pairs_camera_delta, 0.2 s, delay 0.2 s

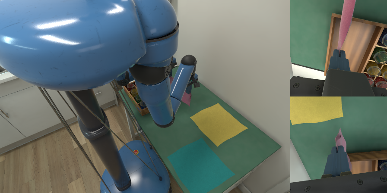R 265 -34 1013, 19 64 74, -85 48 -20, 2. L 168 -154 1139, 19 64 75, -85 48 -20, 2. Base. Camera 920, -7 -70 -71

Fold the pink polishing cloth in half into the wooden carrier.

R: position x=-10 y=-39 z=+39 rotation rx=+0.2 ry=+0.0 rz=-0.1 grip=-1 | L: position x=-10 y=-40 z=+39 rotation rx=+0.3 ry=+0.0 rz=-0.1 grip=+1 | base forward=+0 left=+0 turn_left=+0.0
